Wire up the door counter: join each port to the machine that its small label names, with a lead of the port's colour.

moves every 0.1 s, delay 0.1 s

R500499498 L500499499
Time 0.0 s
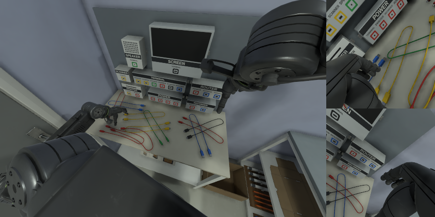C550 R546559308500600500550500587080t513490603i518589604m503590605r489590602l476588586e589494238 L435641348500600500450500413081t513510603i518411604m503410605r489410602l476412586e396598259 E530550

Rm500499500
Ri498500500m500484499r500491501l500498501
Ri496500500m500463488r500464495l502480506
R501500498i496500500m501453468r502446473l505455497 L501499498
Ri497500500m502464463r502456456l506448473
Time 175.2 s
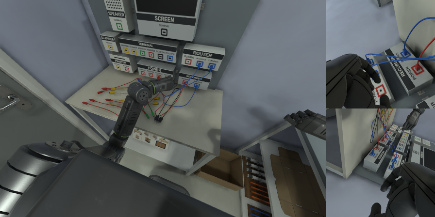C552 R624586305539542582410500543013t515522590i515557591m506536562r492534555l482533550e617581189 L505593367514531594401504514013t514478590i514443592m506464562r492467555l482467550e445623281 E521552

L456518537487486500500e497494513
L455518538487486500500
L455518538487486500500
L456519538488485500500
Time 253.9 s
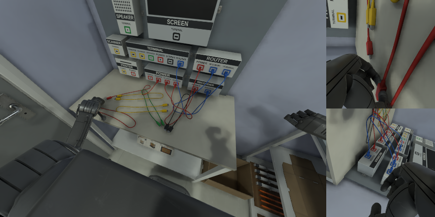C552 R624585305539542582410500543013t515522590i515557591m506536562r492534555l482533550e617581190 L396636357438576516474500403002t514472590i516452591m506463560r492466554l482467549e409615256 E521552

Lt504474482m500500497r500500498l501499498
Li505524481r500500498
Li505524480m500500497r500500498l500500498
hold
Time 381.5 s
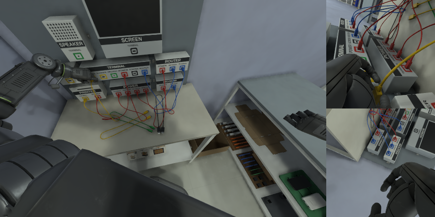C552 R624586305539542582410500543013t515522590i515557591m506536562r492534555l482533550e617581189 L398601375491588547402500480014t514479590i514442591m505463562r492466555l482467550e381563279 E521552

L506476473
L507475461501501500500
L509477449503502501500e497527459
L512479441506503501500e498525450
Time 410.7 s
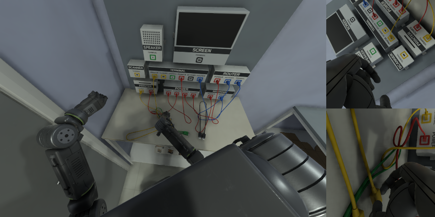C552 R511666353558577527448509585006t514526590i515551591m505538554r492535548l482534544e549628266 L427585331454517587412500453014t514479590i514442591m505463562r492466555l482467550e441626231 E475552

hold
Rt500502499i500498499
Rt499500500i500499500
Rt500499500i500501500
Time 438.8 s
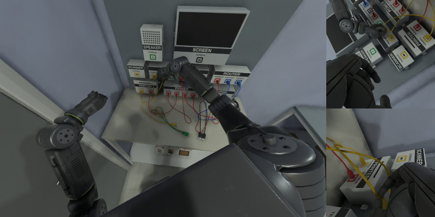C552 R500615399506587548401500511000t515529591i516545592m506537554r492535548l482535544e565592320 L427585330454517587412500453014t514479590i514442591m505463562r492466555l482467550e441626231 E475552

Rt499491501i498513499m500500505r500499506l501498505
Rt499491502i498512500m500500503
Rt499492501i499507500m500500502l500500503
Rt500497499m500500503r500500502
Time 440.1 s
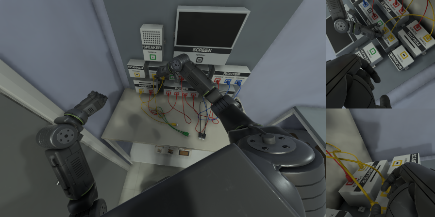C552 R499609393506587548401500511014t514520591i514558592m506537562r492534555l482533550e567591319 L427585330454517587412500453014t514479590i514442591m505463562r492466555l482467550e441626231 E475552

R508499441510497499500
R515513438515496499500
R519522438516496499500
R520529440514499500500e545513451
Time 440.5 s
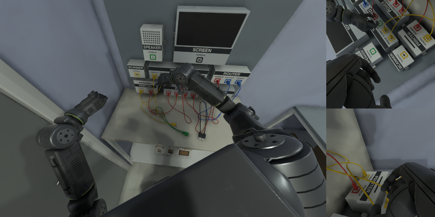C552 R502609374505580560400500508014t514520591i514558592m506537562r492534555l482533550e580595311 L427585330454517587412500453014t514479590i514442591m505463562r492466555l482467550e441626231 E475552

R519533444510504501500
R516535454501512503500
R514536466493519505500
R511535477486524507500
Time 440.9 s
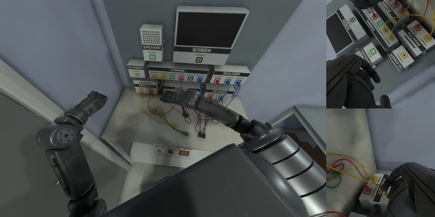C552 R509621356508575566401497515014t514520591i514558592m506537562r492534555l482533550e593600294 L427585331454517587412500453014t514479590i514442591m505463562r492466555l482467550e440626231 E475552

R509534483483525507500
R508533485482526507500
R508532485482526507500
R509531486482526508500
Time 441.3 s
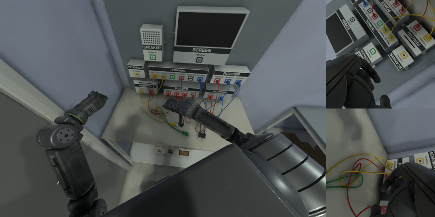C552 R513633350518587546411494545014t514520591i514558592m506537562r492534555l482533550e590609284 L427585331454518587412500453014t514479590i514442591m505463562r492466555l482467550e441626231 E475552

R510531487483526508500
R510529489486527508500
R511527491489528508500
R511522494492529509500
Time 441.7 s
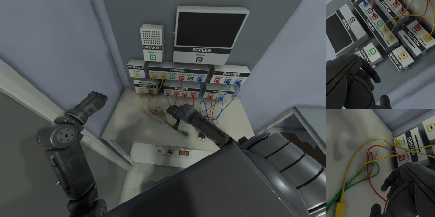C552 R517645345519596521431498572014t514520591i514558592m506537562r492534555l482533550e584616276 L427585331454517587412500453014t514479590i514442591m505463562r492466555l482467550e441626231 E475552

R512520496494530509500
R512518498496530509500
R513517498497531508500
R513517498497530508500
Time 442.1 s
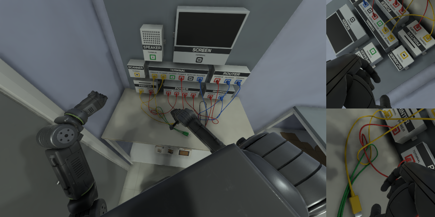C552 R521652344513599508461498592014t514520591i514558592m506537562r492534555l482533550e577622267 L427585331454517587412500453014t514479590i514442591m505463562r492466555l482467550e441626231 E475552

R512516498497530507500
R510514499498526506500
R508511499498520505500
R506506499499512503500
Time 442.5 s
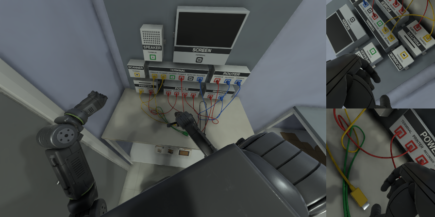C552 R525658343505600501495499600014t514520591i514558592m506537562r492534555l482533550e569625260 L427585331454517587412500453014t514479590i514442591m505463562r492466555l482467550e441626231 E475552

hold
R501500499
hold
hold
hold
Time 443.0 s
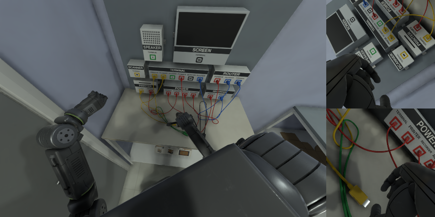C552 R526659343503600500502500600014t514520591i514558592m506537562r492534555l482533550e566626258 L427585331454517587412500453014t514479590i514442591m505463562r492466555l482467550e441626231 E475552

hold
R500499500
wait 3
R492506498499500500500t500501500
R484511498498500500500
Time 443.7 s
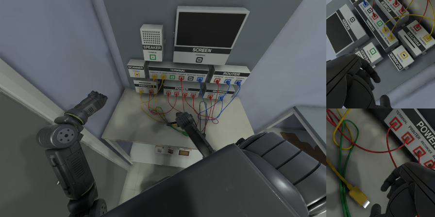C552 R525659344503600500502500600014t514520591i514558592m506537562r492534555l482533550e566626258 L427585331454517587412500453014t514479590i514442591m505463562r492466555l482467550e441626231 E475552

R481514498
R484513498498500500500e492501506
R491512498e498500505
R497510499e501500504
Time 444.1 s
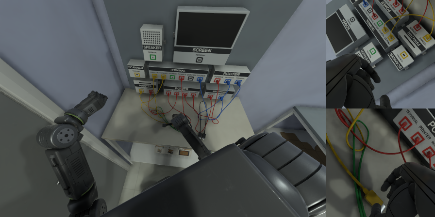C552 R520664343504600497502503600013t514521591i514558592m506537562r492534555l482533550e562627259 L427585331454518587412500453014t514479590i514442591m505463562r492466555l482467550e441626231 E475552

R500506499e500500501
R500503499e500500501
hold
hold
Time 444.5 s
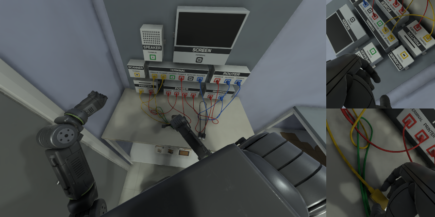C552 R519666343503600497502503600013t514521591i514558592m506537562r492534555l482533550e562627260 L427585331454517587412500453014t514479590i514442591m505463562r492466555l482467550e441626231 E475552

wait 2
Rt500502500i500497500
Rt501504500i501495500
hold
Rt500503500i500495500
Rt500502500i500495500
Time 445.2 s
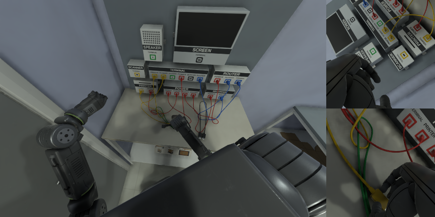C552 R519666343503600497502503600008t515524591i515554592m506537562r492534555l482533550e562627260 L427585331454517587412500453014t514479590i514442591m505463562r492466555l482467550e441626231 E475552

Rt500499500i500499500
Rt500500498i501498498m500500499r500500499
Rt500502498i501496498m500500497r500500497l500500498
hold
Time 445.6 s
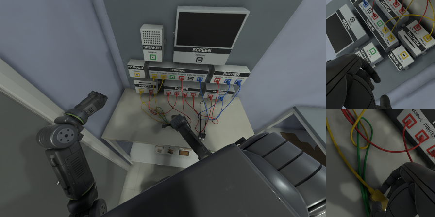C552 R519666343503600497502503600007t515524591i515552592m506537562r492534555l482533550e562627260 L427585331454517587412500453014t514479590i514442591m505463562r492466555l482467550e441626231 E475552

Rt500504499i500496499m500500497l501500498
Rm500500497r500500498l501500498
Rr500500498
Rm500500497r500500498l500500498
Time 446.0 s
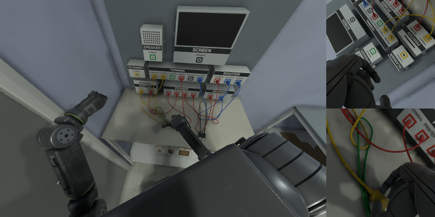C552 R519666343503600497502503600006t514525590i515551592m506537558r492534552l483533548e562627260 L427585331454517587412500453014t514479590i514442591m505463562r492466555l482467550e441626231 E475552

Rt501504499i501495498r500500498l500500498
hold
Rm500501498r500501498l500501499
R500500501500498497500
R499500504500493493500
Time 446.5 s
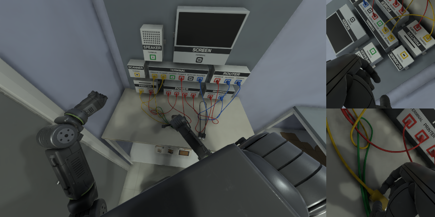C552 R519666343504600497502503600006t515525590i515551592m506537555r492534549l482534545e562627260 L427585331454517587412500453014t514479590i514442591m505463562r492466555l482467550e441626231 E475552

R498500508501487489500
R498500511502483485500
R498500512503481483500
R498499512503480482500
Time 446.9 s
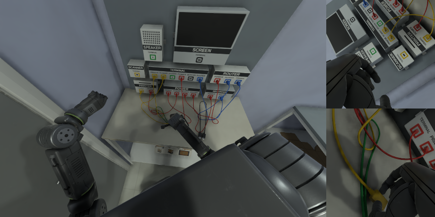C552 R519666346518598499487503599006t515525590i515551592m506538554r492535549l482534545e563626265 L427585331454517587412500453014t514479590i514442591m505463562r492466555l482467550e441626232 E475552

R498500512504479482500
R498500512505479483500
R498500512507480484500
R498500511507481485500
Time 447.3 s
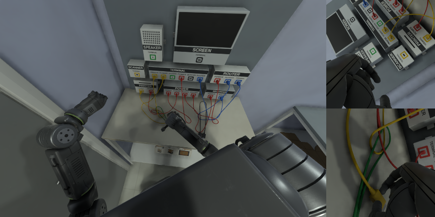C552 R519666351538592511463503593006t515525590i515551592m506538554r492535549l482534545e566625272 L427585331454517587412500453014t514479590i514442591m505463562r492466555l482467550e441626231 E475552

R499500510507483487500
R499500507505487490500
R499499504504491493500
Rt500503499i500497498r499501499l500501499
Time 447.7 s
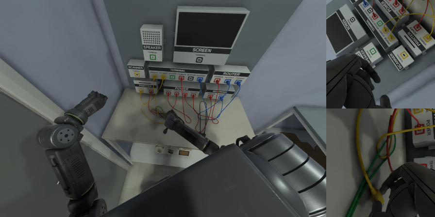C552 R518666355548584526447504585006t515525590i515551592m506538554r492535549l482534545e568623276 L427585331454517587412500453014t514479590i514442591m505463562r492466555l482467550e441626231 E475552

R500500500t500502500i500498499m500499501r499501500l500501500
Rm500499502r500500501l500500501
hold
Rt501502499m500500502r500499502
Rt500501500i500499500m500500501r499500500
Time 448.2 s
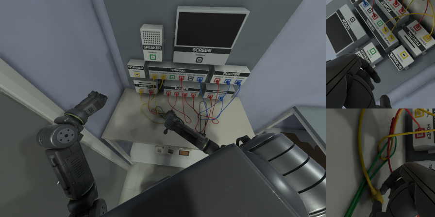C552 R518665355548583529445504583006t514525591i515551591m506537556r492535549l482534545e569623277 L427585331454517587412500453014t514479590i514442591m505463562r492466555l482467550e441626231 E475552

Rt500500501i500499500m500500499r500501499l500500499
Rt500499500i500501500r500501499
Rt500498500i500502500
Rt500497500i500503500
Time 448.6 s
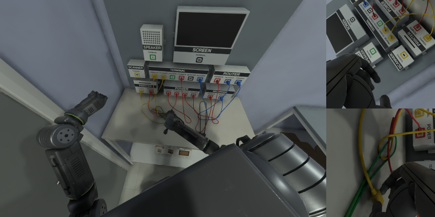C552 R518666355548583529445504583006t514525591i515551592m506537555r492536549l482534545e569623277 L427585331454517587412500453014t514479590i514442591m505463562r492466555l482467550e441626231 E475552

Rt500496500i500503500
Rt499496500i499506500m500500503r500500502l500500501
Rt500498500m500500505r500500503l500499503
Rm500500505r500498505
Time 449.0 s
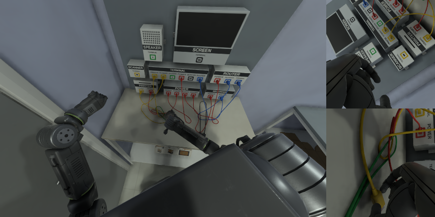C552 R518666355548583529445504583012t514520590i515555592m506537556r492536549l482534545e569623277 L427585331454517587412500453014t514479590i514442591m505463562r492466555l482467550e441626231 E475552

Rt500501500m500500504r500498503l500500503
R500499499r500499503
Rm500500502
R500496499501500499500l501500501
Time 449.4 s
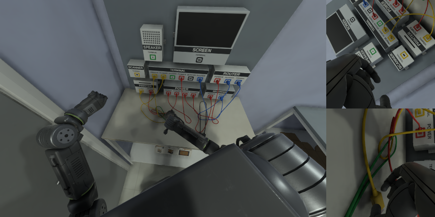C552 R518666355548583529445504583014t514520591i514558592m506536561r492534554l481534548e569623277 L427585331454517587412500453014t514479590i514442591m505463562r492466555l482467550e441626231 E475552

R499490498504500497500r500500501l501499502
R499487498506500496500
R498488498507500495500
R498492498506500496500
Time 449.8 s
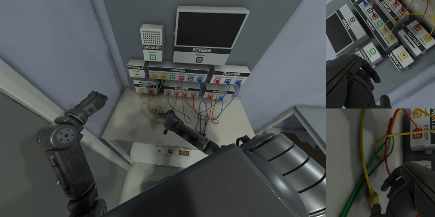C552 R518663355551580532445502583014t514521590i514558592m506537562r492534556l482533550e569623276 L427585331454517587412500453014t514479590i514442591m505463562r492466555l482467550e441626231 E475552

hold
hold
R500499499
hold
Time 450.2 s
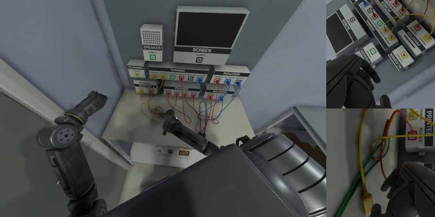C552 R518661355553577536445500583014t514521590i514558592m506537562r492534556l482533550e568623276 L427585331454517587412500453014t514479590i514442591m505463562r492466555l482467550e441626231 E475552

hold
hold
hold
hold
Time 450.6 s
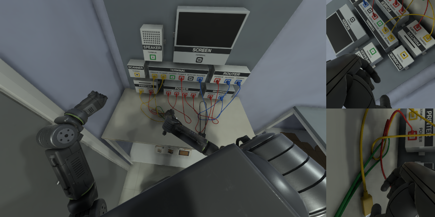C552 R518661355553577536445500583014t514521590i514558592m506537562r492534556l482533550e568623276 L427585331454517587412500453014t514479590i514442591m505463562r492466555l482467550e441626231 E475552

R502499499500505500500
R503498499500510500500e484505495
R505497498500516500500e473509490
R505497497500518499500e467510486
